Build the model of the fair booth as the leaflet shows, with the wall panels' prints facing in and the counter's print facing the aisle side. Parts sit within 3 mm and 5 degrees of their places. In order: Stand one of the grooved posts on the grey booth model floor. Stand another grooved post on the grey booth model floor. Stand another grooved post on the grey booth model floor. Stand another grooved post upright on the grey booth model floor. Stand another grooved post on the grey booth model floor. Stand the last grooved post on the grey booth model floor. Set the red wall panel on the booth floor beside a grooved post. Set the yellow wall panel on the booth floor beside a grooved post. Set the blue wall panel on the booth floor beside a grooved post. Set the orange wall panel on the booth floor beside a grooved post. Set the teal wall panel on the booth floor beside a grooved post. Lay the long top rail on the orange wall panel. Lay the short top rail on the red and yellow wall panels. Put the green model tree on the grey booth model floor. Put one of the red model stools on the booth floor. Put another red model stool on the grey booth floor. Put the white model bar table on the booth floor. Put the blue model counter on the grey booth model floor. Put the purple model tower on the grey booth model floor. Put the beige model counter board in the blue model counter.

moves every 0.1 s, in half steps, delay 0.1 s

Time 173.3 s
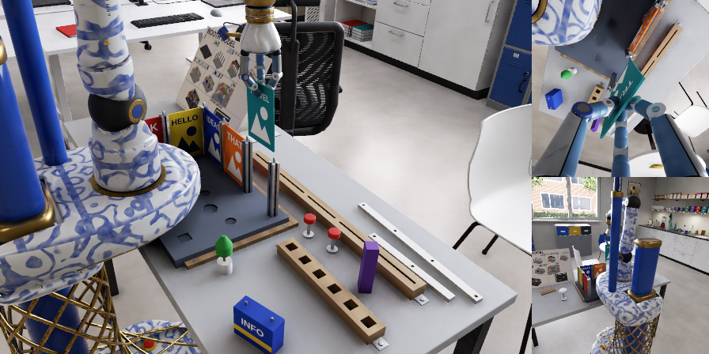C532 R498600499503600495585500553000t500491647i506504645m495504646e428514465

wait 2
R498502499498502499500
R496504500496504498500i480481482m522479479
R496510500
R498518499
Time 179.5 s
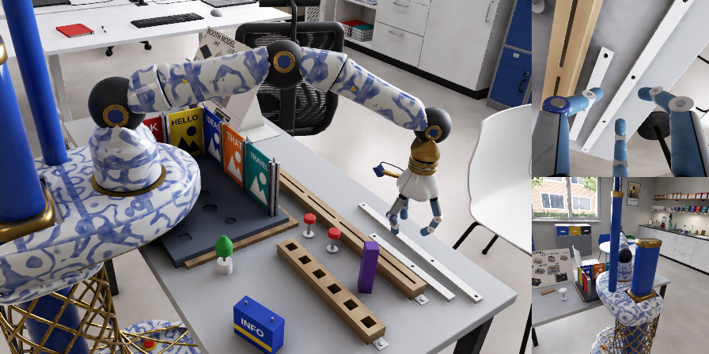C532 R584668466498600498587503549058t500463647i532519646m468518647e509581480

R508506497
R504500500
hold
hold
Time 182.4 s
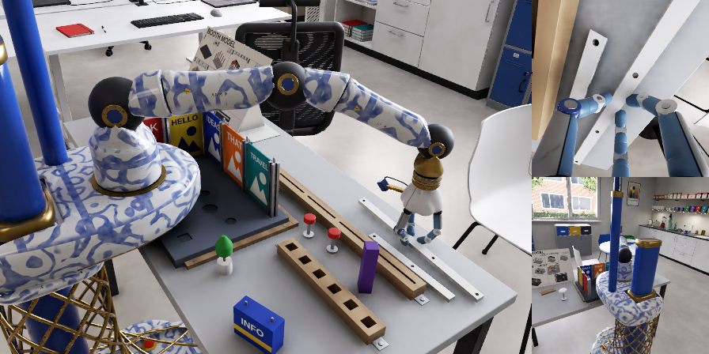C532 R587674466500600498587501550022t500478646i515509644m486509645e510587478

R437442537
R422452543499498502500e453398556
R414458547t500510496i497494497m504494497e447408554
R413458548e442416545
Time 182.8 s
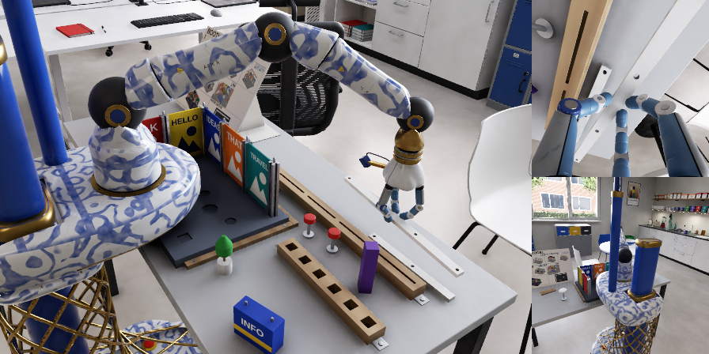C532 R575662473501600499586500550019t500478646i512510644m489509644e502565488

R413458548e441424538
R413460548498498504500
R415460549
R415460549i498494498m503493498
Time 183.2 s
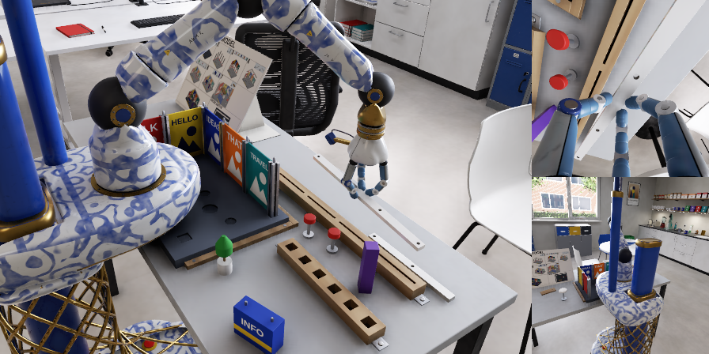C532 R556654484501600499586500551019t500478646i512510643m489509644e488546497

R415460549
R415458549498498504500
R415460549
R416460547
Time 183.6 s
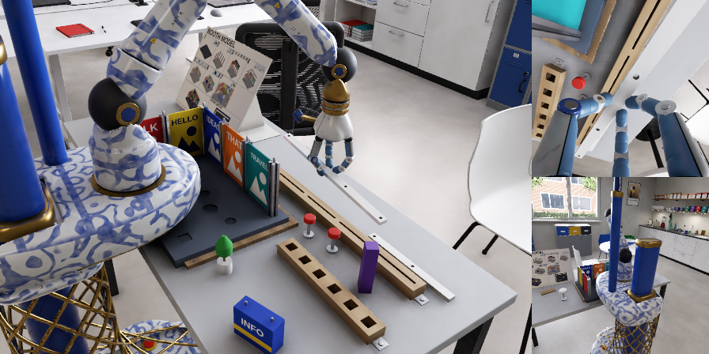C532 R537645495500600499586501552019t500478646i512509643m489509644e472533501

R416460547499498502500i499493498m502493497
R415460549
R415460549
R415460549500498504500t500510496i496496498m504495497
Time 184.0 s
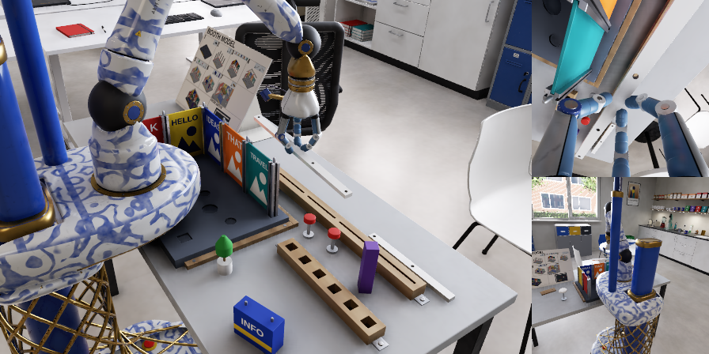C532 R518636505500600498585501553019t500478647i513509643m489509644e455523499

R415462549
R415464549
R415468549499498502500
R416474547
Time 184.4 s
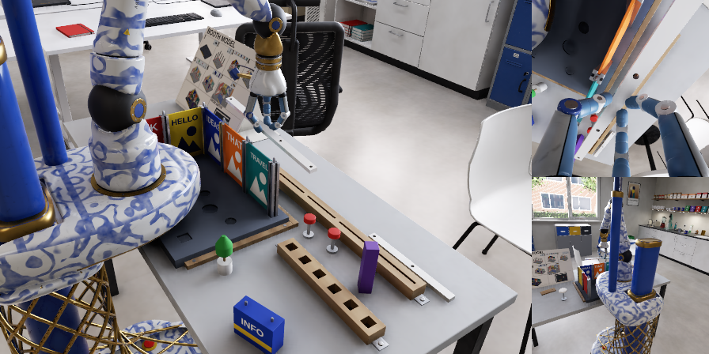C532 R499628516499600498584501553019t500478646i512510644m489509643e441517490

R427482541
R443492533499500502500
R468502519
R487506510
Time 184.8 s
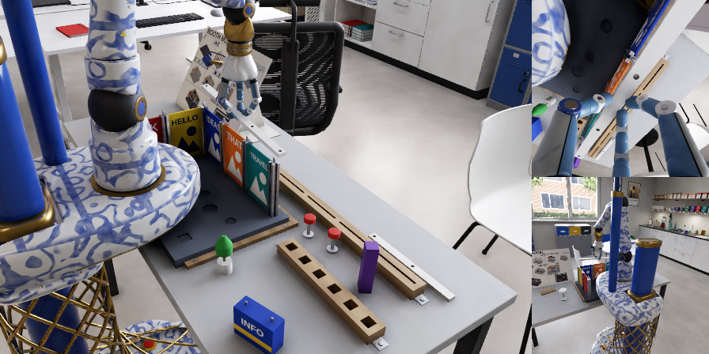C532 R484625525499600498584502554018t500478646i512510644m489509643e434515483

hold
hold
R501500498
hold
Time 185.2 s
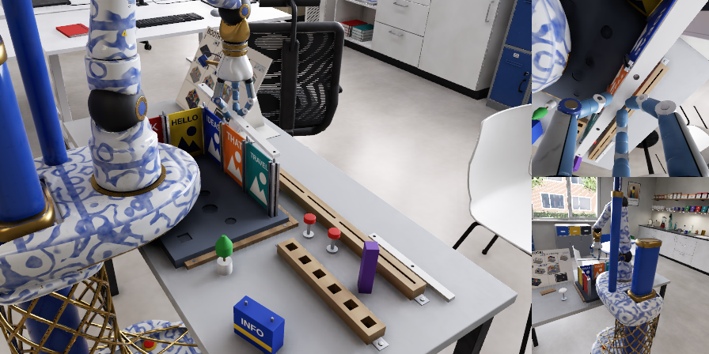C532 R482626526499600498584502554018t500478646i512510644m489509643e434515484

hold
hold
R500506500494500500500
R499514502488500497500
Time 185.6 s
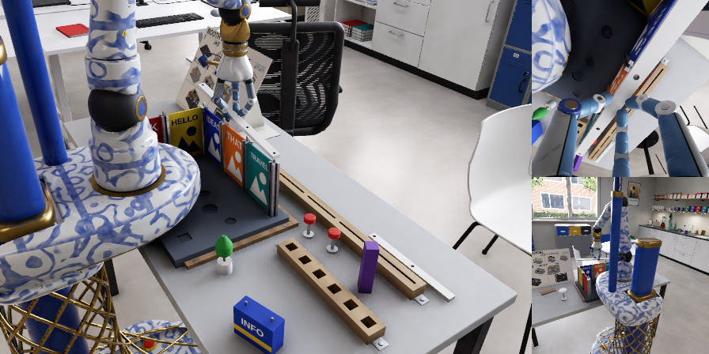C532 R482626526499600497584503554018t500478646i512510644m490509643e434515484

R499518502486500497500
R500518500486500497500
R500514500
R499512502
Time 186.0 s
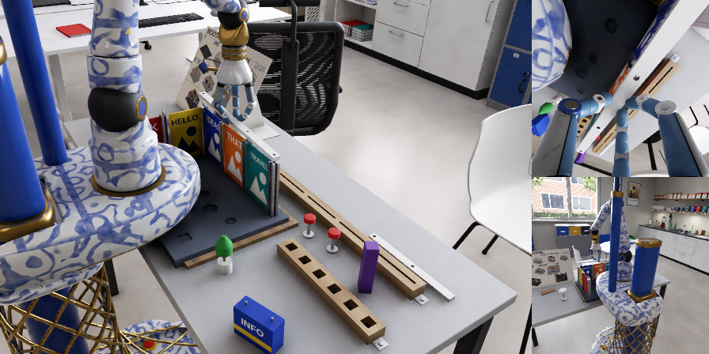C532 R482630526501599487584506554018t500478646i512510644m490509643e435516490

R498510499
R500510500
R500512500
R500512500e498504516
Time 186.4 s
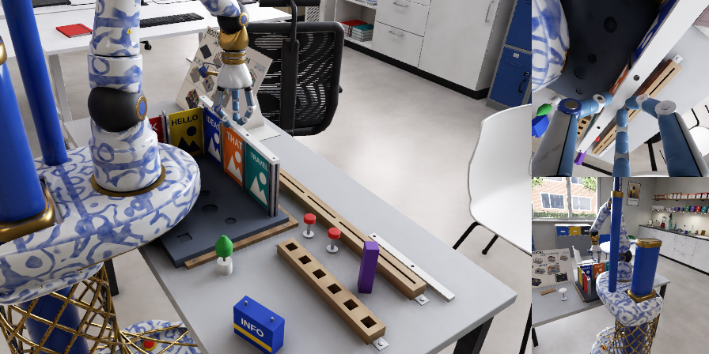C532 R482633526501599487584506554018t500478646i512510644m490509643e436517493

R500512500
R500510500
R501506498
R501504498498500499500m501495499
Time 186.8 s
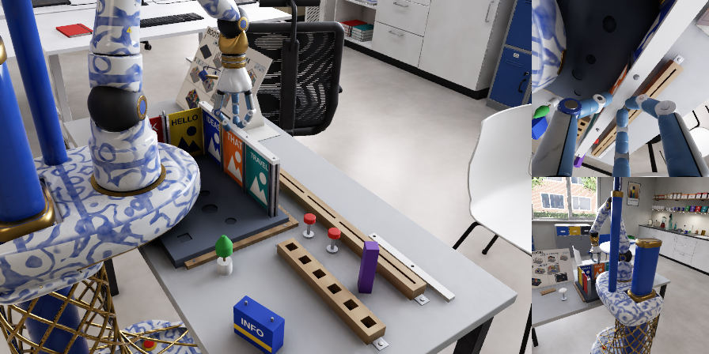C532 R482635526501599487584506554017t500478646i512510643m491509642e436517495

hold
R500504500500500500500
Rt500507497i498496498m501496499
Rt500502499i499499500m500499500
R501502498t500499500i501500500m499500500
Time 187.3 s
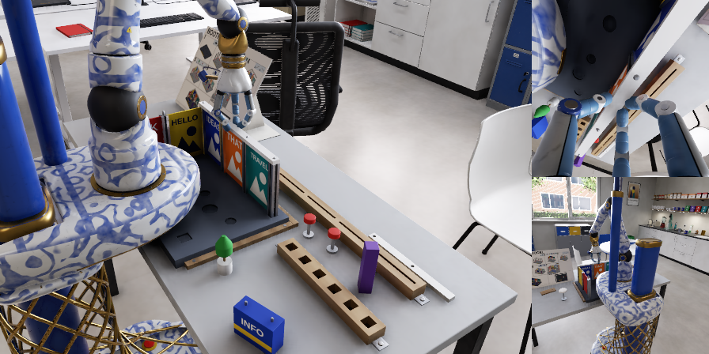C532 R482635526501599487584506554018t500477646i511510643m491509642e436517496

Rt500499500i502501500m499501500
R501498498t500498500m498501500
R500484500t500498500i503501501m497501501
R503468497500504500500t500495499i507503501m492503501
R519464484500516500500t500490500i513506502m485506503
R536470471502532501500t500489500i515507502m483507503
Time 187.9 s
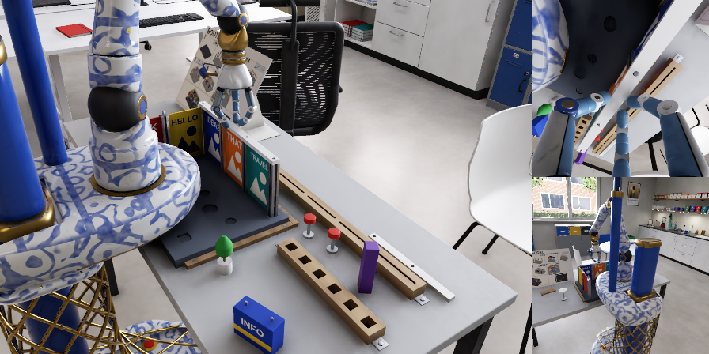C532 R482631526501599487585506553025t500474646i515512644m488511643e435517493

R548484463502542501500i513505502m486506503
R554496458502548501500m491504501
R557504456500550500500m495502501
R557506456501550498500
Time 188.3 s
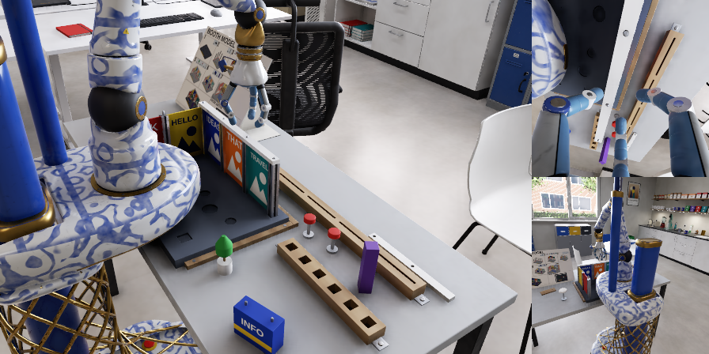C532 R492627518497599489596506526054t500463646i530518646m471518646e438517491

R555506456501550498500
R555506456501550498500
R555510456501548498500i501500500
R555514456501548498500
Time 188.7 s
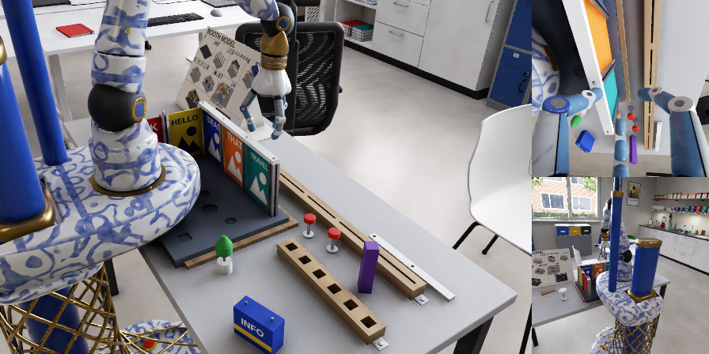C532 R504629509493599491599506487057t500463646i531518646m468519647e444519496

R555520456502548496500
R554524458502548496500
R552526457501550498500
R555528456501550498500
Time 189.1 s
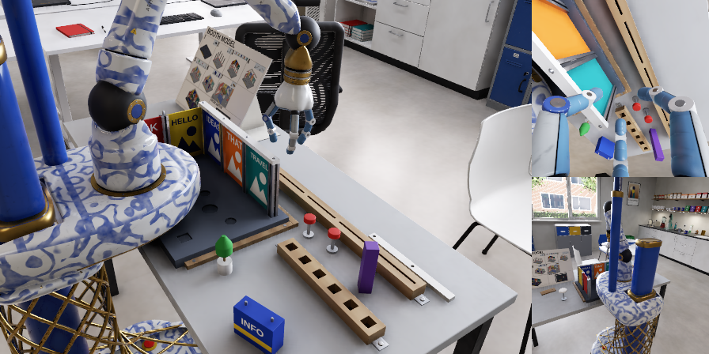C532 R516633499492600495587505452057t500463646i532518646m468519647e454524501

R555528456502548496500e553536518
R555528456502548496500
R554528458500550496500
R553526455499550497500
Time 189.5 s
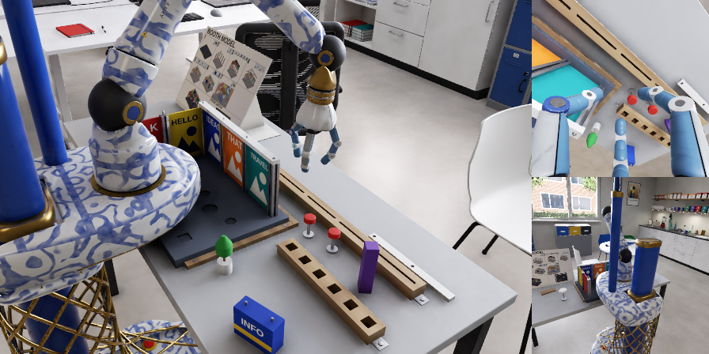C532 R528639489492600499563505422058t500463646i532518646m468519647e467532505

R552526457499548497500
R554528458500548496500
R554528458500550496500
R554526458500550496500
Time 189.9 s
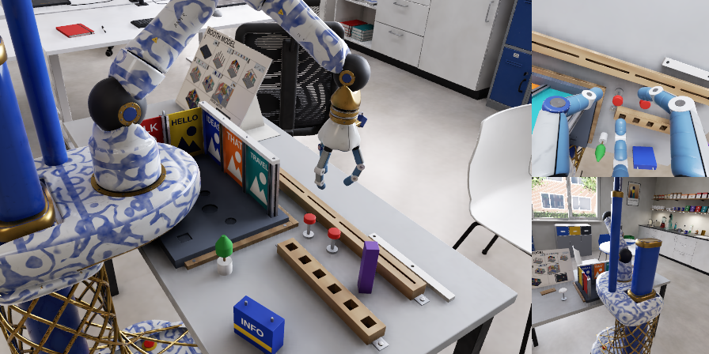C532 R540645480493600501529503404058t500463646i532518646m468519647e479541505

R554528458500548496500
R552528457499548497500
R555528456499550497500
R554526458499548497500
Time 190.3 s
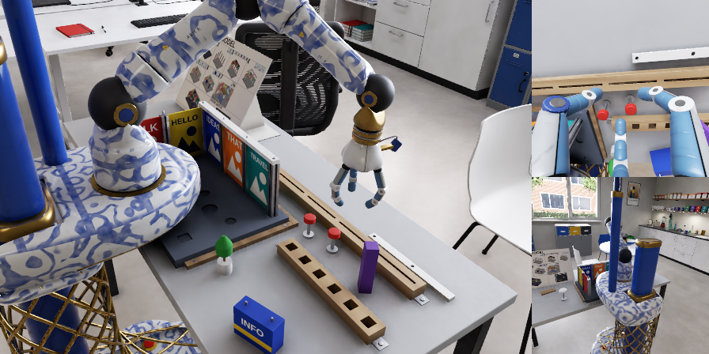C532 R552652470495600502491502400058t500463646i532518646m468519647e491552502

R555528456499550497500
R554530458499550497500
R554530458497550497500
R554528458497550497500
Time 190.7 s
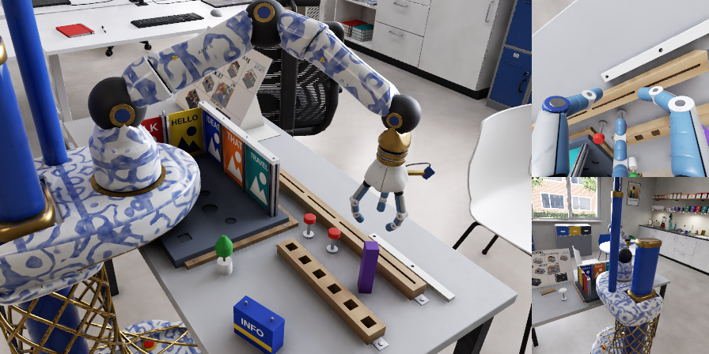C532 R564658461496600503455501411058t500463646i532518646m468519647e500565495

R556528458497550497500
R556528458497546497500
R544528466499540497500
R532524474499530497500
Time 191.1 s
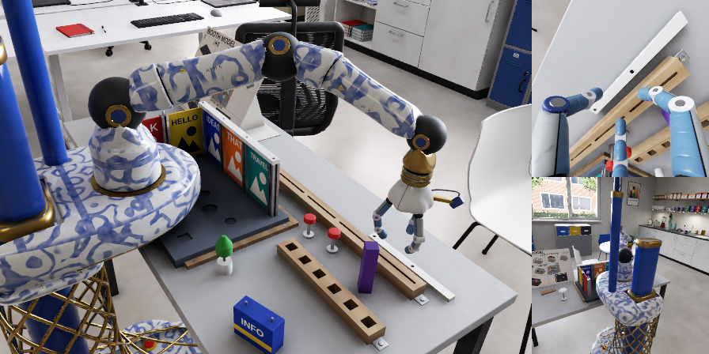C532 R577664451498600501425499434058t500463646i532518646m468519647e508579485

R521518487499518497500
R509514495
hold
hold
